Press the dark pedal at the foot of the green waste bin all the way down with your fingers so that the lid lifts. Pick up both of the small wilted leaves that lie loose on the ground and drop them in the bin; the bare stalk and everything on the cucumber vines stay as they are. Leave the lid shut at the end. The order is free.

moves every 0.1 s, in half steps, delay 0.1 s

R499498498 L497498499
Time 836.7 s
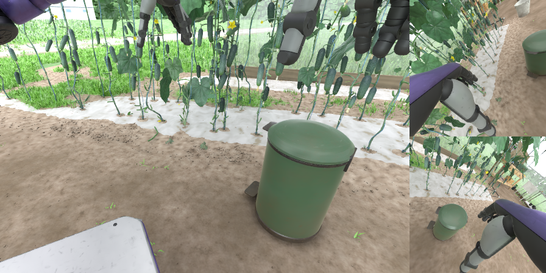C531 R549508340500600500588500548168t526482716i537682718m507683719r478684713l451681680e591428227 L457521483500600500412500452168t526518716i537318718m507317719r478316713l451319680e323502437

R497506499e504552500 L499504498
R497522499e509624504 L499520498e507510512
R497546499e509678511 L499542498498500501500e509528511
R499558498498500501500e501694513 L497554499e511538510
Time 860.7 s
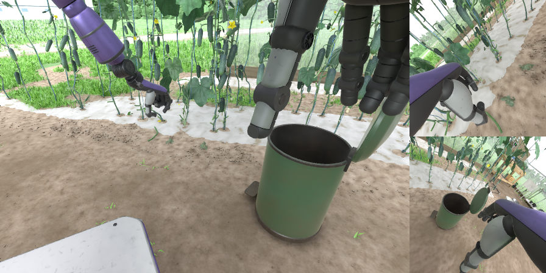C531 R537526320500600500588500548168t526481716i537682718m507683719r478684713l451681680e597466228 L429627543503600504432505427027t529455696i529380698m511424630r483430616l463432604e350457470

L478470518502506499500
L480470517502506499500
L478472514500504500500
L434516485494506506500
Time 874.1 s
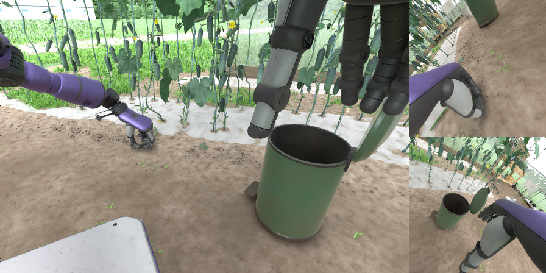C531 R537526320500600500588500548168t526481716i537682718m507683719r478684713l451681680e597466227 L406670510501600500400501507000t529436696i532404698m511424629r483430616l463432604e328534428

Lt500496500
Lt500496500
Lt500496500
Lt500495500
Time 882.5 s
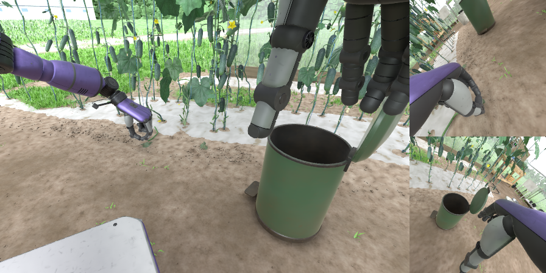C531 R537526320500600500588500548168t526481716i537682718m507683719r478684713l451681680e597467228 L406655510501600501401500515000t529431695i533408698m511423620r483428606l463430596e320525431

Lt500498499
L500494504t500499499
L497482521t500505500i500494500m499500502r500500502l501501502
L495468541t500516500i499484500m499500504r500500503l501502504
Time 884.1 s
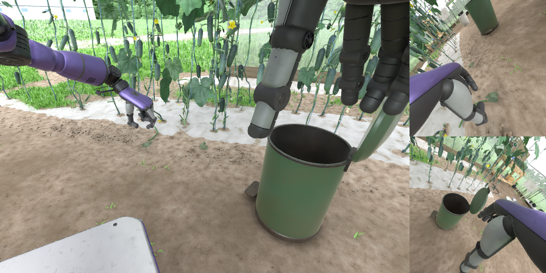C531 R537526320500600500588500548168t526481716i537682718m507683719r478684713l451681680e597466228 L405646526500600500402500522028t528455696i529379698m511424629r483430615l463431604e332522441

L510536486500526500500
L511538484500530500500
L511540484501532502500
L512538485501528502500
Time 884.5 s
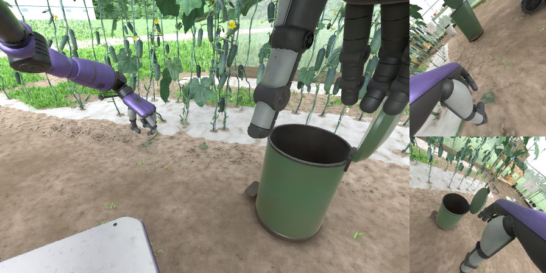C531 R537526320500600500588500548168t526481716i537682718m507683719r478684713l451681680e597466228 L407655523502600500410502544028t528455696i528379698m511424630r483430615l463431604e346528445

L510536486499526503500
L505540490499520503500
L505544492500512504500
L503538493
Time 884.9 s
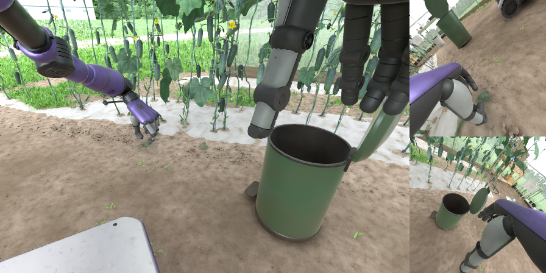C531 R537526320500600500588500548168t526481716i537682718m507683719r478684713l451681680e597466228 L409664521503600499418503557028t528455696i528379698m511424630r483430615l463431604e359531448

L501528494
L500512496
L501502497501500502500
hold
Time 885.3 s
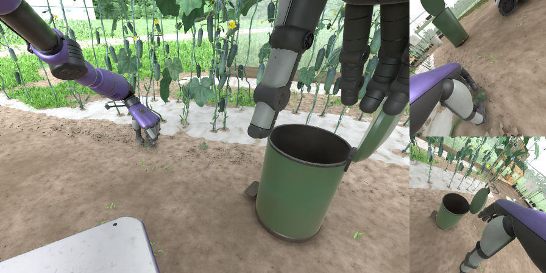C531 R537526320500600500588500548168t526481716i537682718m507683719r478684713l451681680e597466228 L409669520501600499418502558028t528455696i529380698m511424630r483430615l463431604e370533450

Li500501500
Lt500497499i500504500
L498498497t501489499i501511500
L498496497t500499500i500502500m500500499r500500499l500500499
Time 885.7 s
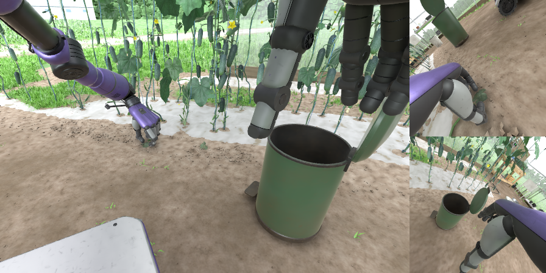C531 R537526320500600500588500548168t526481716i537682718m507683719r478684713l451681680e597466228 L409669520501600499418501558021t529451695i529383698m511424629r483430615l463431604e370533450

Lt500499500i500503500m500500497r500500497l500500497
Lt500499500i500502500m500500496r500499496l500500496
L509496487m500500496r500499496l501499496
L518498477m500500497
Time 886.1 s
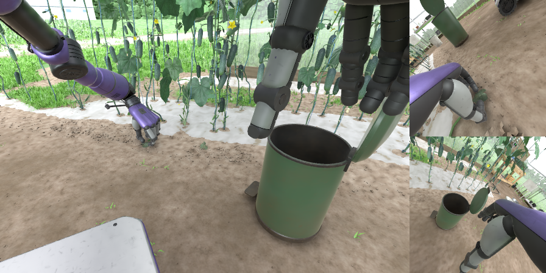C531 R537526320500600500588500548168t526481716i537682718m507683719r478684713l451681680e597466228 L410669520501600499418501558017t529449696i529387698m511424625r483429611l463431600e368533449

L522498472502498499500
L522498472502496499500i500501500
L521500470501494497500r499500499e472508485
L523502469500492496500
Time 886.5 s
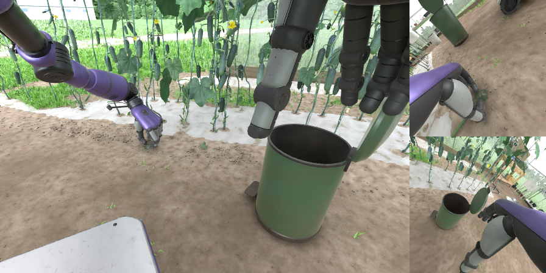C531 R537526320500600500588500548168t526481716i537682718m507683719r478684713l451681680e597466227 L415669514499600500417499556017t529449695i529387698m511424623r483429610l463430599e356535444

L521502470500490496500
L521504470500490496500i500501500
L521502470498490494500t501498500m500500499
L522502472497488495500
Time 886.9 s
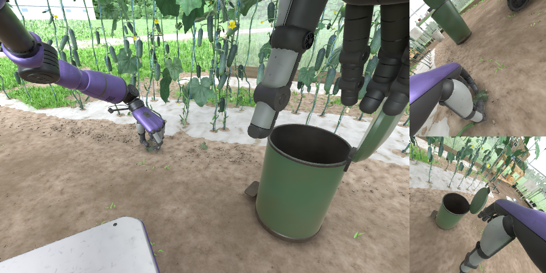C531 R537526320500600500588500548168t526481716i537682718m507683719r478684713l451681680e597466227 L420669508499600500413499549017t529449695i529388698m511424623r482429609l463430599e348535440

L514502481498492497500
hold
hold
hold
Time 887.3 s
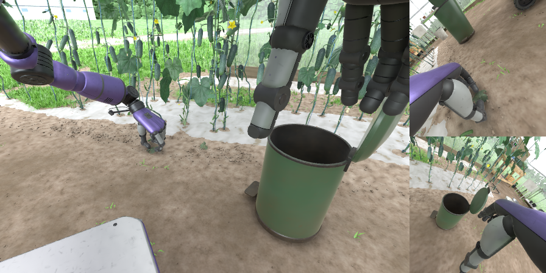C531 R537526320500600500588500548168t526481716i537682718m507683719r478684713l451681680e597466228 L422669506500600500411500546017t529449695i529388698m511424622r482429609l463430599e346536438

Lt500499500
Lt500501500i500499500l500500501
Lt500502500i500498500l500500501
Lt500504500i500496500l501500500
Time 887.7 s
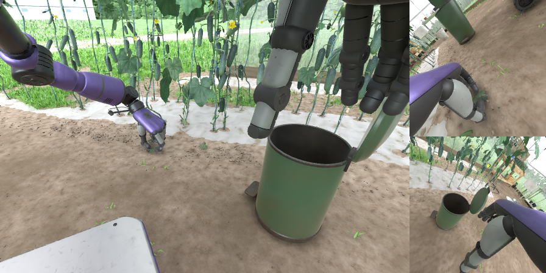C531 R537526320500600500588500548168t526481716i537682718m507683719r478684713l451681680e597466228 L422669506501600500411501546018t529450695i530387698m511424622r482429609l462430600e346536438

L499500498t499505500i499495500l501500499
Lt499508507i498491507m500500503r500500503l501501502
Lt500504507i498493507m500500505
Lt498506505m500500506r500500504l500500503
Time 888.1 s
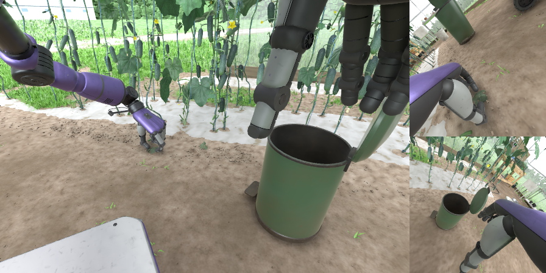C531 R537526320500600500588500548168t526481716i537682718m507683719r478684713l451681680e597466228 L422669505501600499411501546028t528457701i528382702m511424625r482429612l463431601e346536438

Lt497503503i498493504r500500503l500500503
Lt497505501i498492504r500501503
Lt495506500l501501501
Lt494513498i498492503m500500501r500500501
